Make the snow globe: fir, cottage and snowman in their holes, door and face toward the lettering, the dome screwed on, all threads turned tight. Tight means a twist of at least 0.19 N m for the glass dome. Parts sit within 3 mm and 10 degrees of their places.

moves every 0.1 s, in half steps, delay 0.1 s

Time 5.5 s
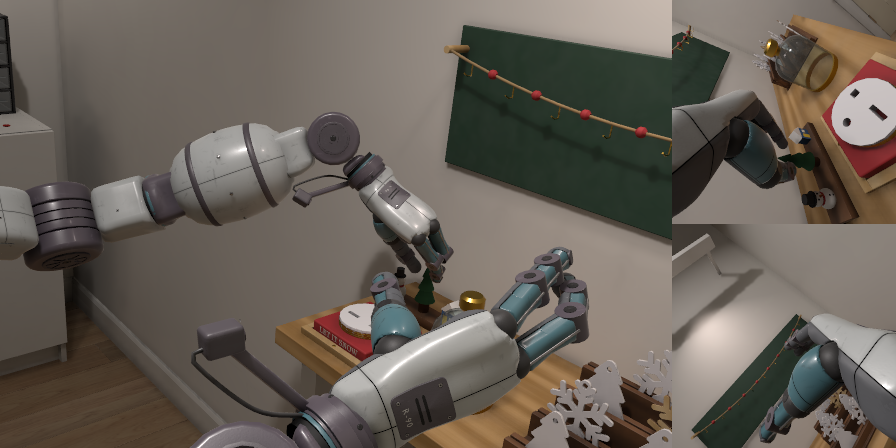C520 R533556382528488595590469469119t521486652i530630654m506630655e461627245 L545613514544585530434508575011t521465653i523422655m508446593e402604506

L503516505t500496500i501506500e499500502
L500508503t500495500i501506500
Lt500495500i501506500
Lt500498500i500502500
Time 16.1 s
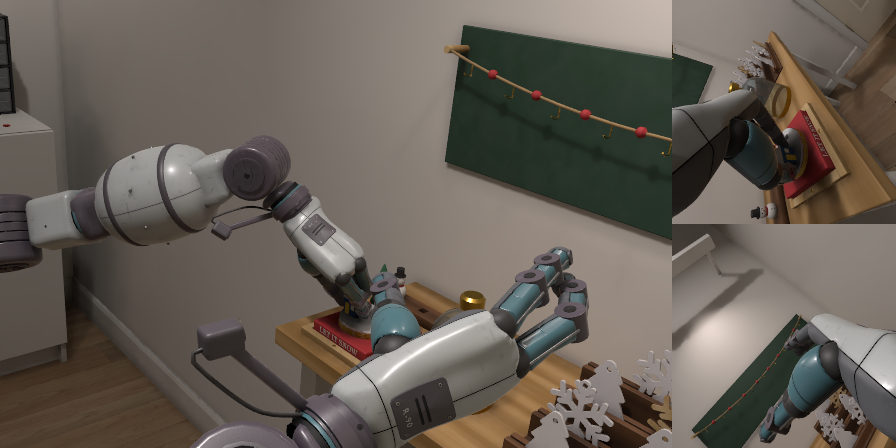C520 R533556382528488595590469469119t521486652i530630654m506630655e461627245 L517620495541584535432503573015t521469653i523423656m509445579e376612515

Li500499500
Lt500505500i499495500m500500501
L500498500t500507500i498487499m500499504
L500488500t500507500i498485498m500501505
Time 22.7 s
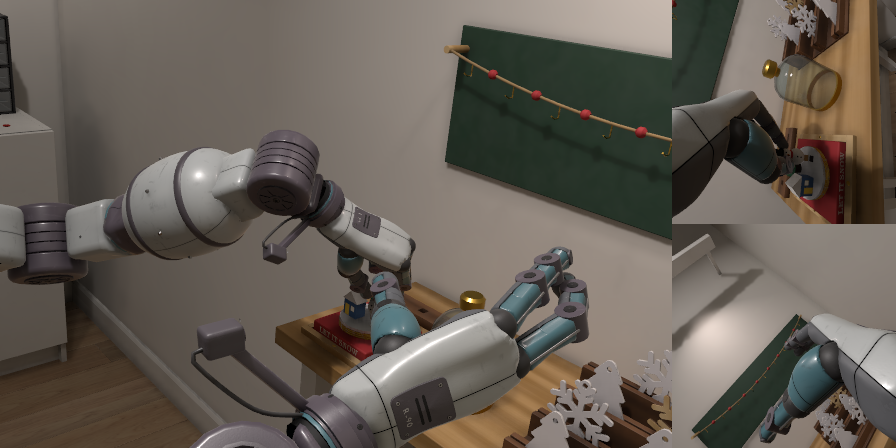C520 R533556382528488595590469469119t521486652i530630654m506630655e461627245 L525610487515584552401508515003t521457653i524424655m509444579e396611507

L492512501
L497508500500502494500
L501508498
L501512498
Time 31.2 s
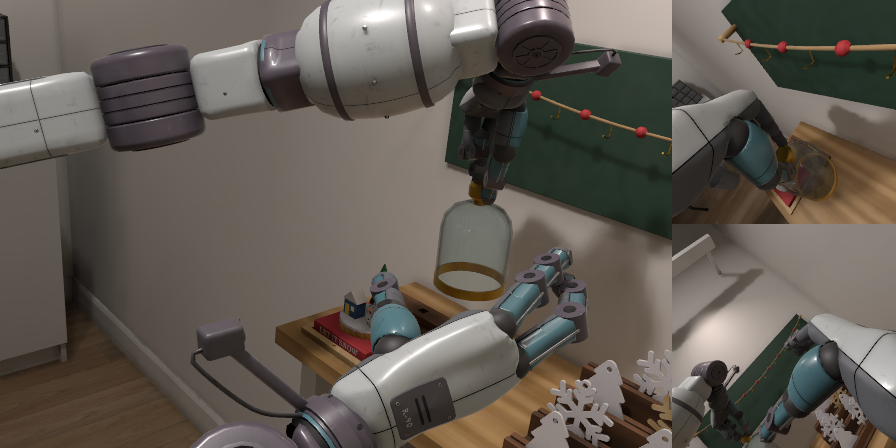C520 R533556382528488595590469469119t521486652i530630654m506630655e461627245 L553564483501600503520503402014t521467653i523420655m509445579e447537464

L449486520499474502500e465428523
L435488524499468502500e457420526
L419492531499462502500e448418530
L411494534498460499500e447420531
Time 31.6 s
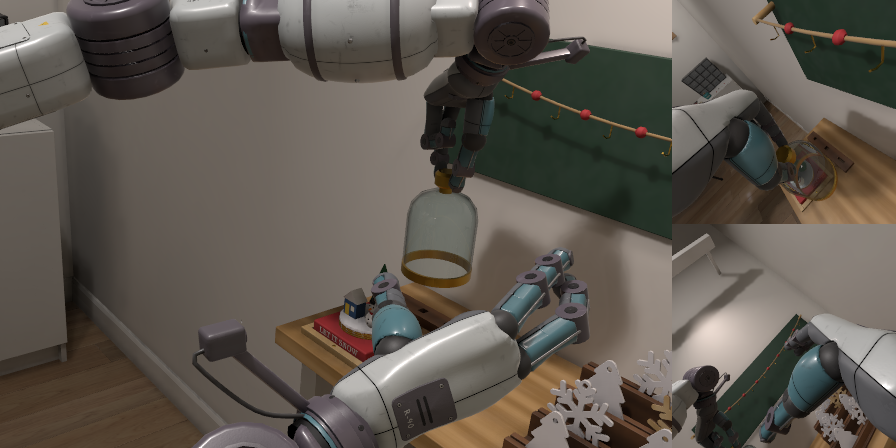C520 R533556382528488595590469469119t521486652i530630654m506630655e460626245 L542563487500600503540503408014t521467653i523420655m509445579e441525469

L415502532499460502500e450440525
L431508528499464502500e464456517
L450524518499470502500e480478512
L474542509499478502500e495504509
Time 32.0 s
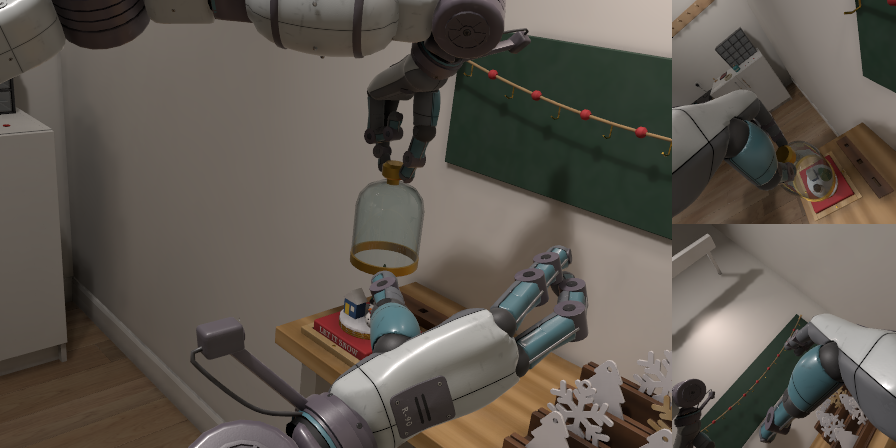C520 R533556382528488595590469469119t521486652i530630654m506630655e461627245 L524565494500600503565502424014t521467653i523420655m509445579e429511476

L492548501499484502500e509520505
L501540498499490502500e512522502
L501524498499494502500e507516501
L498510499e508508499
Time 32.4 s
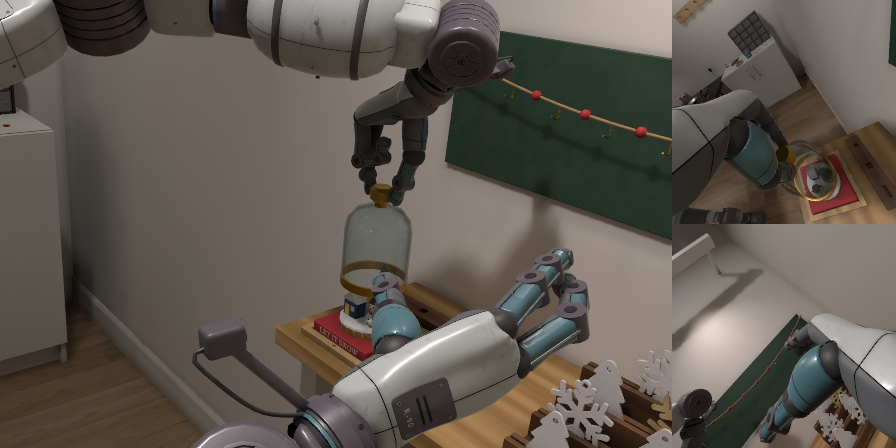C520 R533557382528488595590469469119t521486652i530630654m506630655e461627245 L523574495499600502572502430014t521467653i523420655m509445579e430514477

L498500499
hold
hold
L503508503
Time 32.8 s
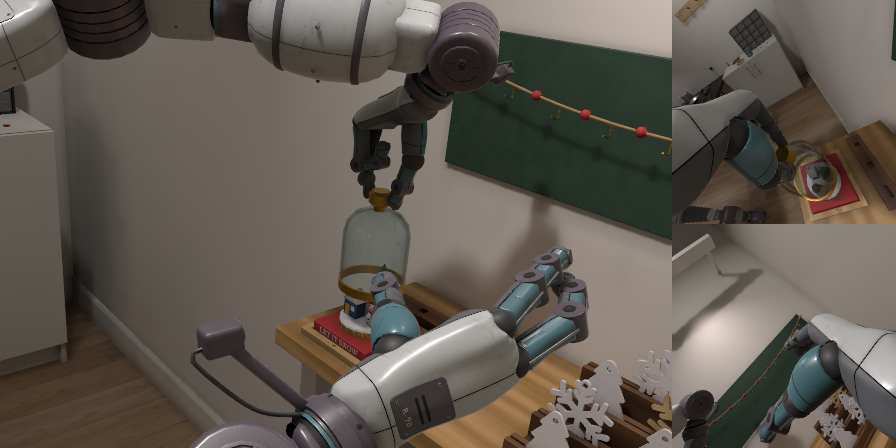C520 R533556382528488595590469469119t521486652i530630654m506630655e461627245 L522574494499600502572502431014t521467653i523420655m509445579e430515477

L503520505
L503534505
L500544503
L499546502t503484496m500499499
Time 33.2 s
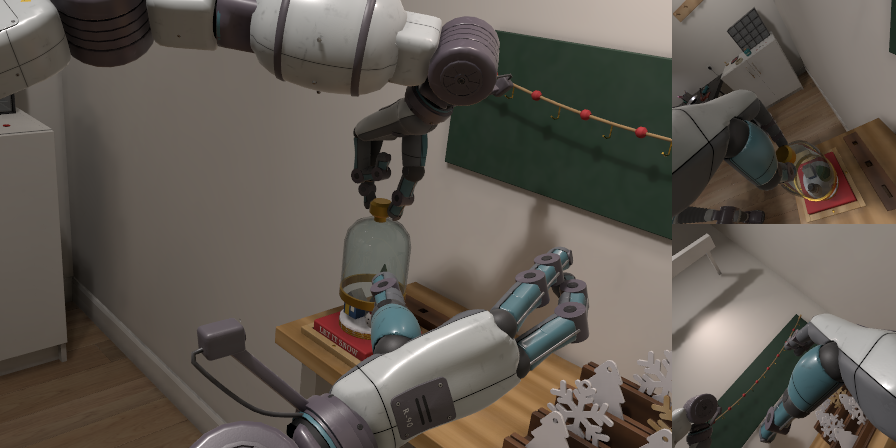C520 R533556382528488595590469469119t521486652i530630654m506630655e461627245 L523582495499600502572502431014t521467653i523420655m509445579e431518478

L499538502e502514507
L500528500e500508503
L500520497e502506501
L498514499e503506503
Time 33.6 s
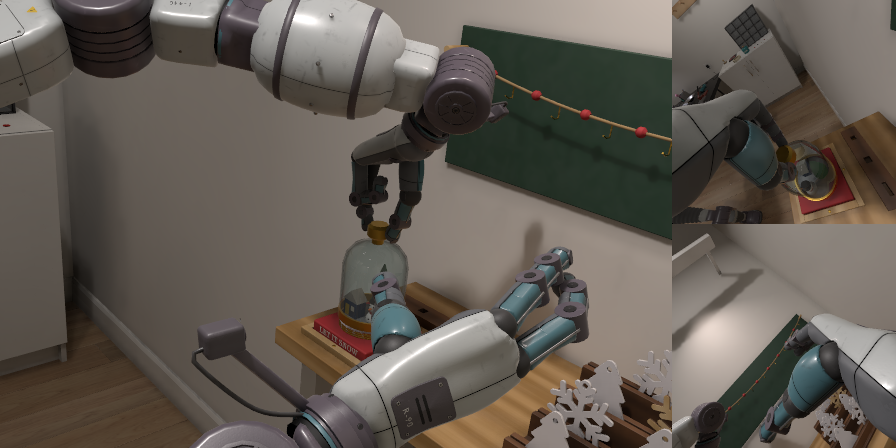C520 R533556382528488595590469469119t521486652i530630654m506630655e461627245 L523589495499600502572502431015t522467653i523420655m509444579e432521479

L500512500e499504502
L500506500
hold
hold
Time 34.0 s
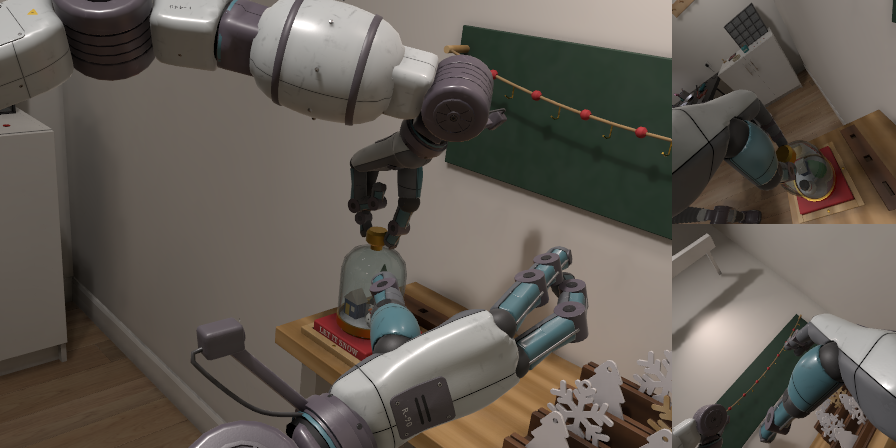C520 R533556382528488595590469469119t521486652i530630654m506630655e461627245 L523590495499600502572502431015t522467653i523419655m509444579e432521479

L500502500
hold
hold
hold
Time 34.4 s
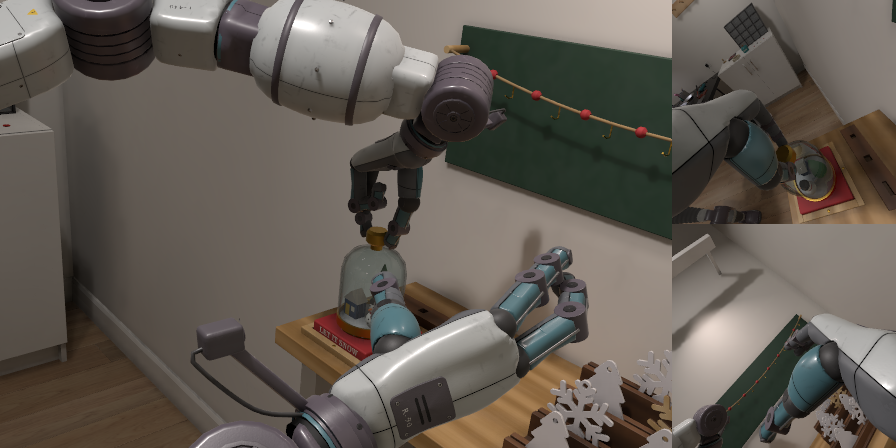C520 R533556382528488595590469469119t521486652i530630654m506630655e461627245 L523590495499600502572502431015t522467653i523419655m509444579e432521479

hold
L501502498500506500500t502482496i503519495
L501502498500514500500t502479494i503522493
L500502500500528500500t502478494i504523493
L502502501500546500500
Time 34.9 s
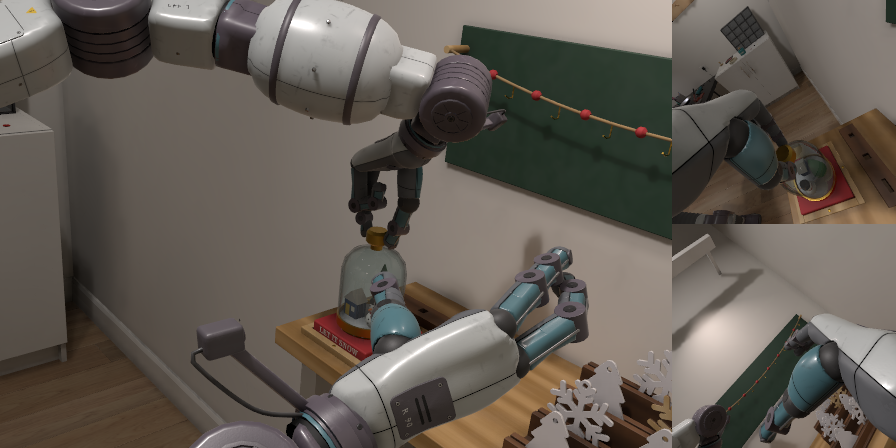C520 R533556382528488595590469469119t521486652i530630654m506630655e461627245 L523590495499600502569502427014t523466653i523419655m509444579e431521480

L502502501500574500500e442466543
L500504503498596499500e420476569
L500504503498606499500e406514596
L502504504498610499500
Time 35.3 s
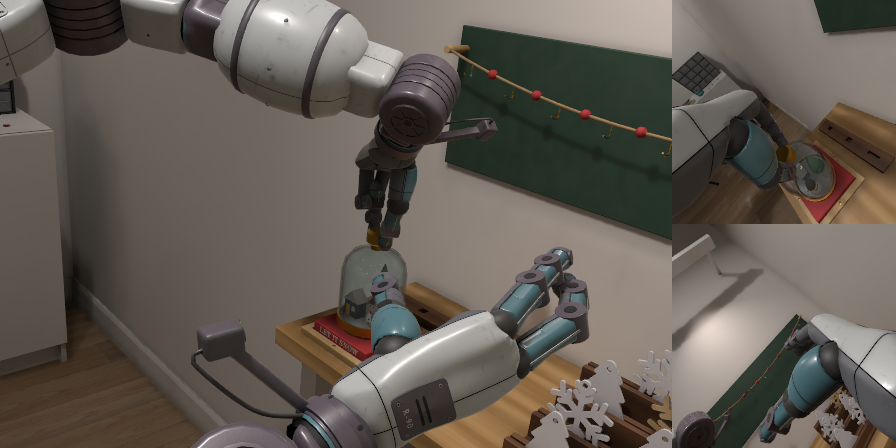C520 R533556382528488595590469469119t521486652i530630654m506630655e461627245 L523590495499600503524503403014t522466653i524419655m509444579e420516489

L503504503498610499500
L503504503498608499500
L503504503497604497500e410540568
L503504503496598499500
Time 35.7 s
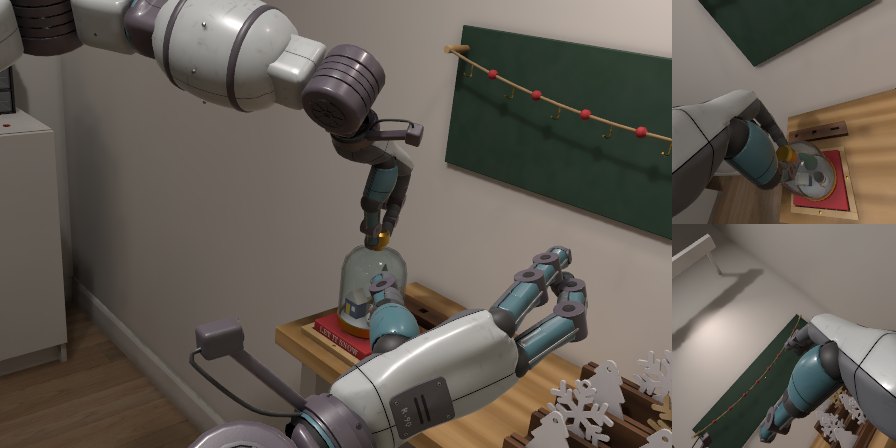C520 R533556382528488595590469469119t521486652i530630654m506630655e461627245 L524590495500600503438502421014t522467653i524420655m509444579e396523511

L503504503497590497500e440540543
L503504503497580497500
L504504501496574499500
L504504501497572500500e487544518
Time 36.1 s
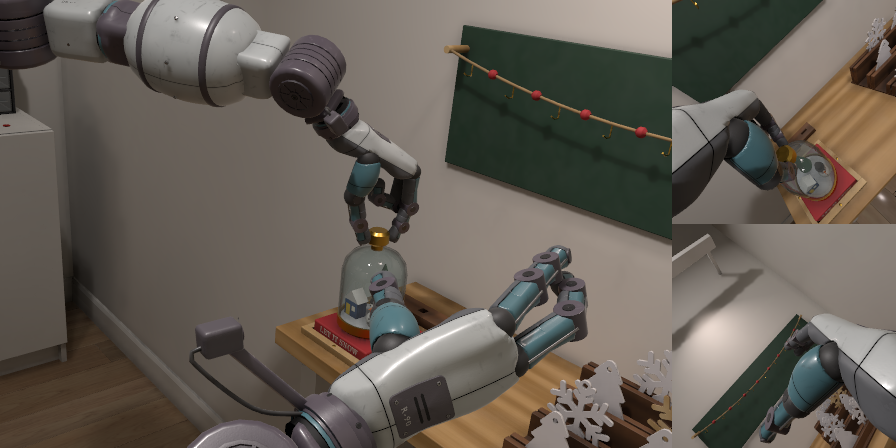C520 R533556382528488595590469469119t521486652i530630654m506630655e461627245 L524590495502600501404502474015t522467653i524420655m509444579e386532518

L504504501497570500500
L504504501496568499500e511570512
Re502502501 L504504501496570499500e528596508
L504506501497574500500e545606496
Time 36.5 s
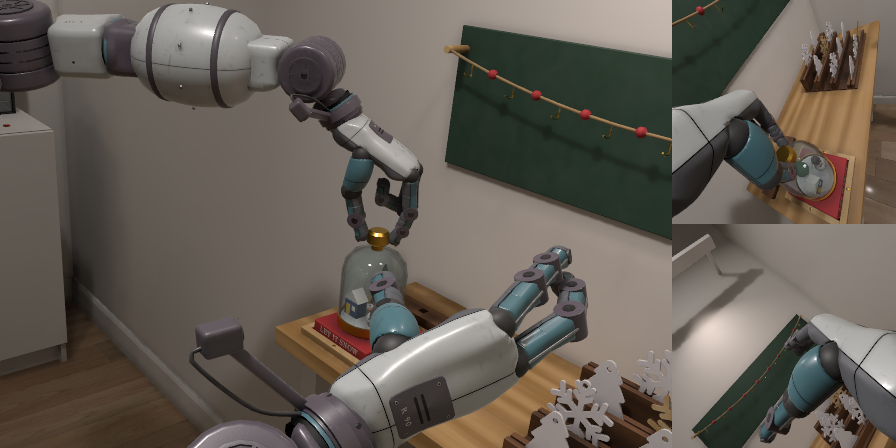C520 R533556382528488595590469469119t521486652i530630654m506630655e461627245 L524590495502600500402502519015t523468653i524421655m509444579e387540520

L506506500497578500500e560598482
L503506500499572502500e569580472
L503508500499562502500
L504506498499542502500
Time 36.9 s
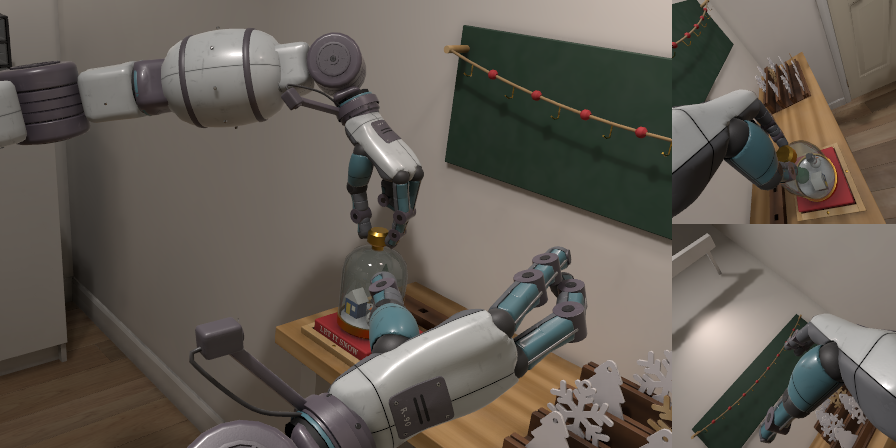C520 R533556382528488595590469469119t521486652i530630654m506630655e461627245 L524590495502600499430502571015t523468653i524421655m509444579e400561516

hold
hold
L503506500499500502500
Lt500479494i502519494
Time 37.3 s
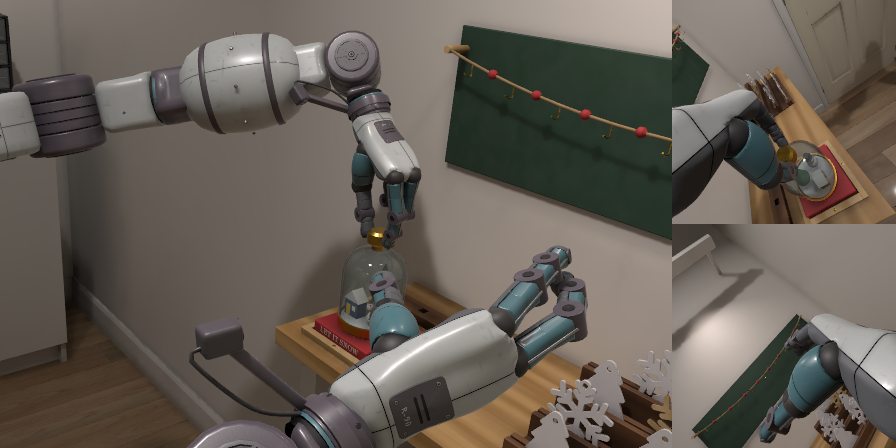C520 R533556382528488595590469469119t521486652i530630654m506630655e461627245 L524590495502600498439502580015t524468653i524421655m509444579e403562514

L504506501499498502500t500490498i501509498
L504506501499496502500t501500500i501500500
Lt501500500i500499500
Lt500500499i500499500
L503506500500498500500t499500500i500499500
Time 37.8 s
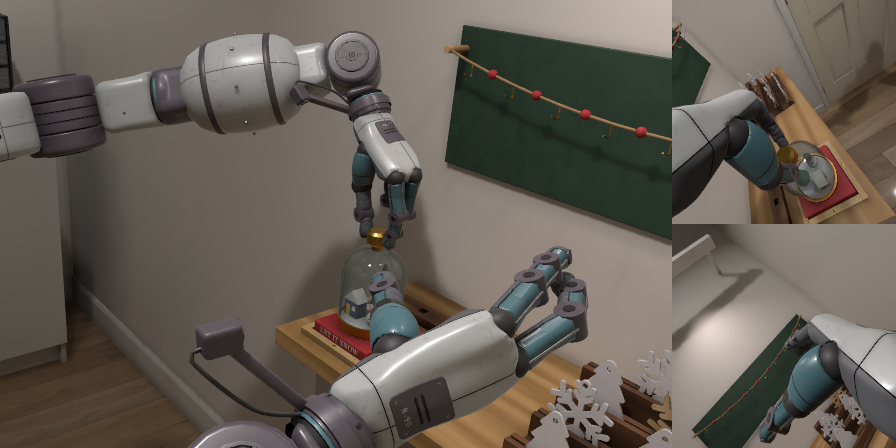C520 R533556382528488595590469469119t521486652i530630654m506630655e461627245 L524590495501600498438502579018t525470653i524420655m509444579e403562514

Lt499501500i500498500
L500500500500496500500t499504500i499493500m500501502
L500500500500490500500t498503500m500501507
L500500500500476500500t498502500m500500507
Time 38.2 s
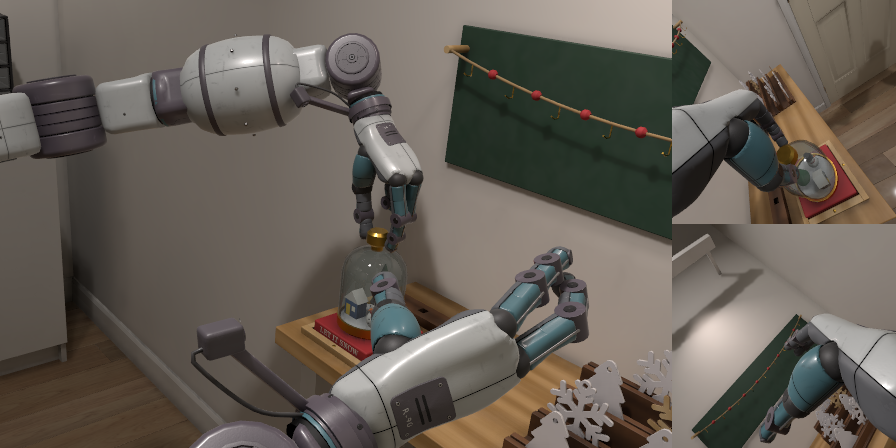C520 R533556382528488595590469469119t521486652i530630654m506630655e461627245 L525591495501600498437502578022t524473653i524417655m509444579e403562515

L500500500500462500500t498499500i499498500m500500507
L499500502500446500500t499498500m500500507e450474525
L499498502500432500500m500500503
L499498502500424497500m500500503
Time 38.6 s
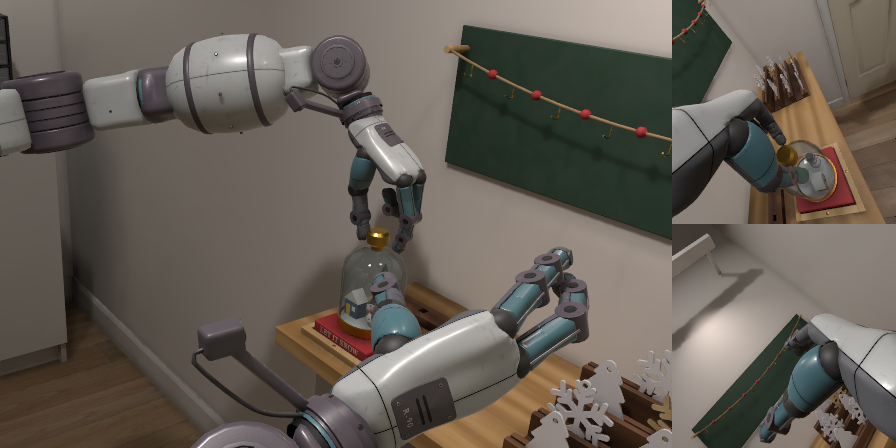C520 R533557382528488595590469469119t521486652i530630654m506630655e461627245 L525591495501600499415501552024t522473653i522412655m509445590e393558519

L500500500500424497500e461470514
L499500502501426498500m500500502
L500498500501426498500m500501502e486456501
L500500500501422498500t500499500
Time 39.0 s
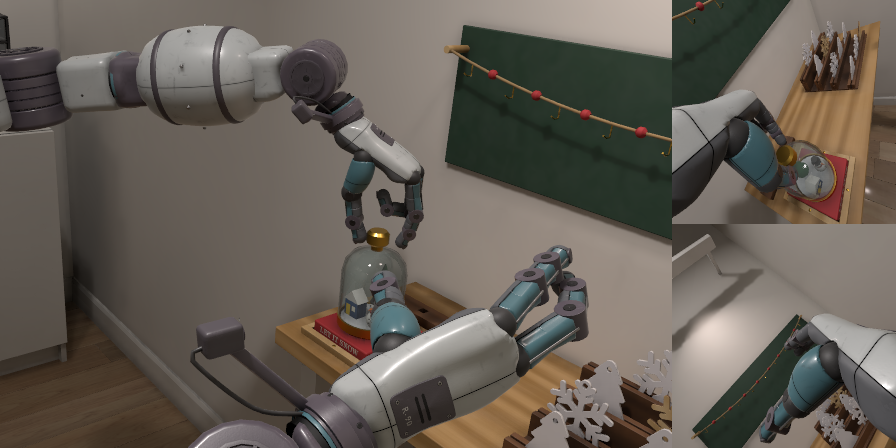C520 R533556382528488595590469469119t521486652i530630654m506630655e461627245 L524591496501600499400501506024t521473653i522412655m509445592e388553521

L500500500501420498500m500500501e522462487
L500500500503416500500
L500500500502408501500
L500502500502400501500e575474459
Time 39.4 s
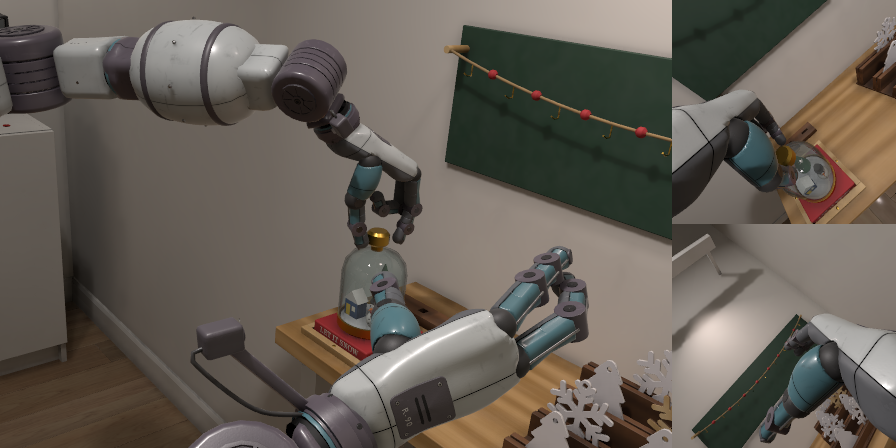C520 R533556382528488595590469469119t521486652i530630654m506630655e461627245 L524591496502600500414502449024t521473653i522412655m509446593e391545519

L501500498503394503500
L501498498503392503500e600476435
L500500497503390503500e603474425
L498500496503390505500e596446411
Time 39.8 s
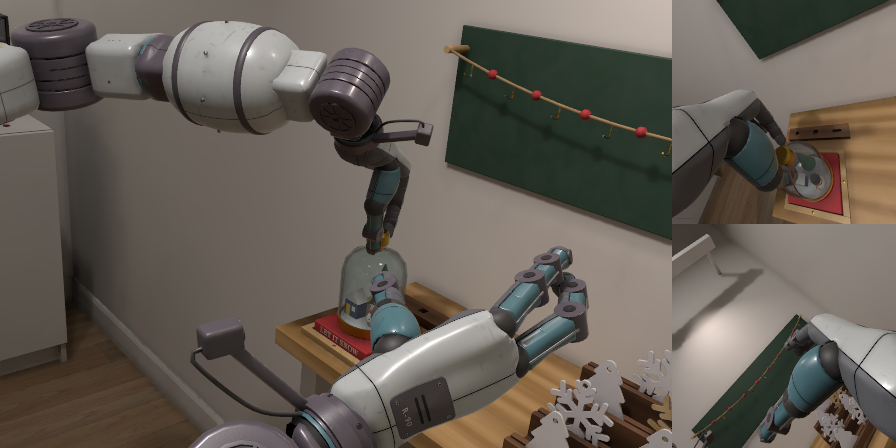C520 R533556382528488595590469469119t521486652i530630654m506630655e461627245 L524592496502600500474501403023t521473653i522412655m509446593e408541509

L498504496503392505500e595428397
L500494497505398504500e584432395
L498494499502418504500e567458412
L500496500500444503500e545478438
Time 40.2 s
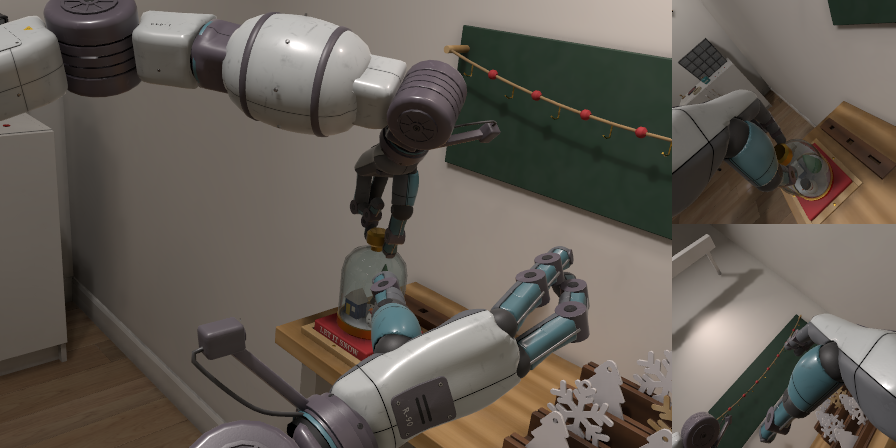C520 R533556382528488595590469469119t521486652i530630654m506630655e461627245 L524592496500600502550501414023t521472653i522412655m509446593e426529490

L500498500502472501500
hold
hold
L500500500499500502500
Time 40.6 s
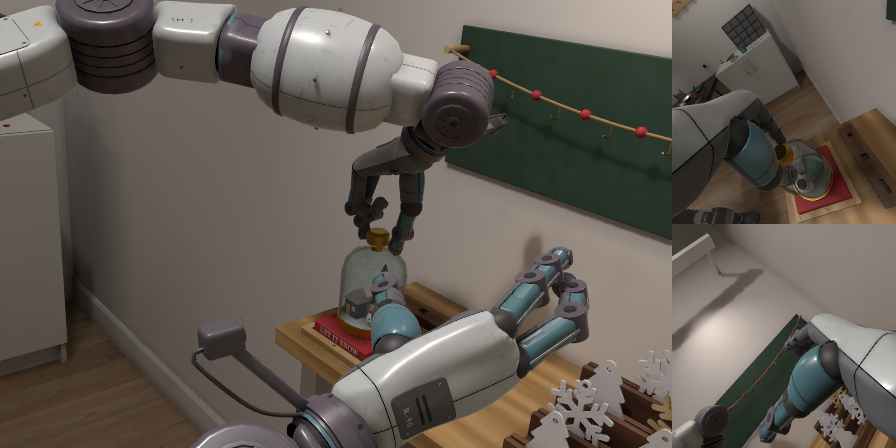C520 R533556382528488595590469469119t521486652i530630654m506630655e461627245 L524592496499600502571502430023t521472653i522412655m509446593e432526482

hold
hold
L500498500500502500500t500497500i500503500
L497496500500504500500t500494500i501506500
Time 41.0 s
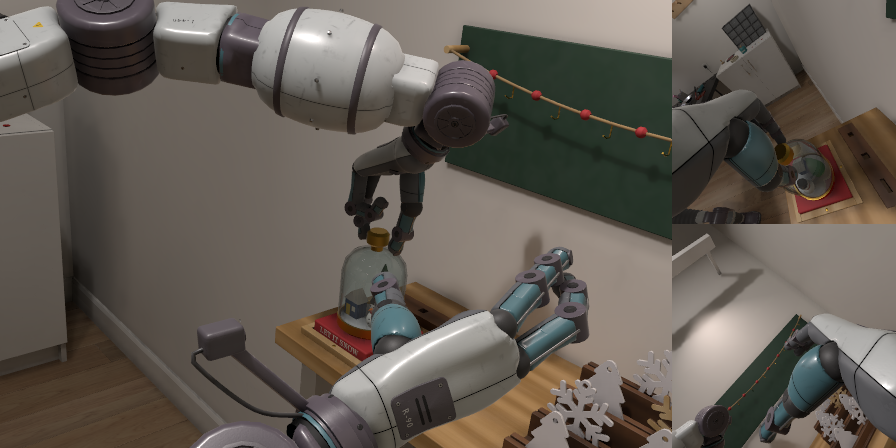C520 R533556382528488595590469469119t521486652i530630654m506630655e461627245 L524592496499600502571502430023t521472653i522412655m509446593e432527482

L497494500t500491500i501509500
L497496500500502500500i501505500
L497498500500504500500t500499499i500501499
L497498500500510500500t500491497i501509497m500500498
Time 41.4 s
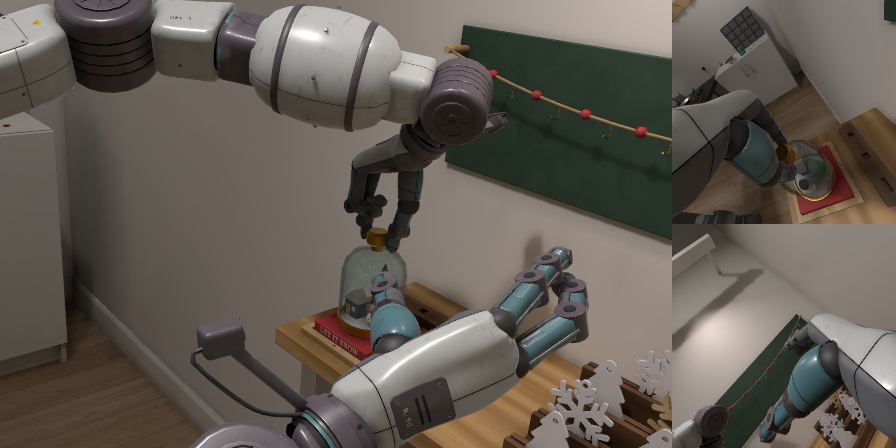C520 R533556382528488595590469469119t521486652i530630654m506630655e461627245 L523591496499600502570502428015t522467654i523417655m509446593e431526482

L499498502500524500500t501482495i502518495m500501496
L500498500500544500500t501476493i503522493e468474522
L499496502498572499500m500500496
L499498502498596499500m500500496e418464562
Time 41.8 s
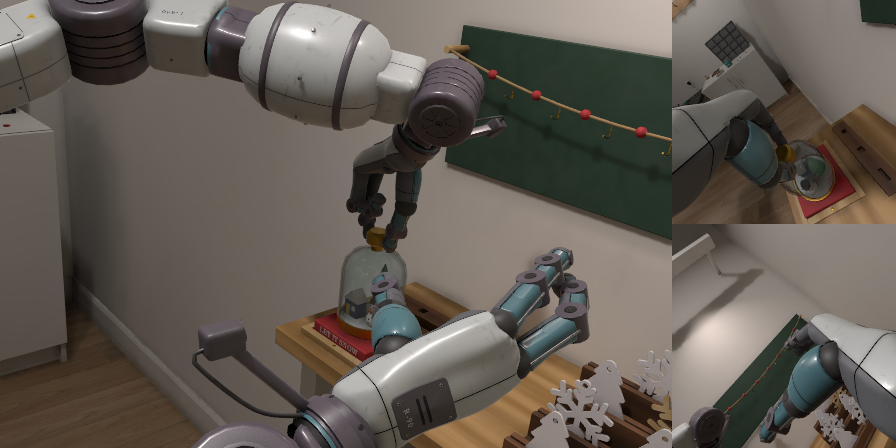C520 R533556382528488595590469469119t521486652i530630654m506630655e461627245 L523591496499600502555503417013t522466653i523419654m509446590e428523485

L497498503498606499500i504522493m500500496
L499498502498608499500t502477493m500500496e401512586
L500498503498610499500
L500498503497608497500m500500496
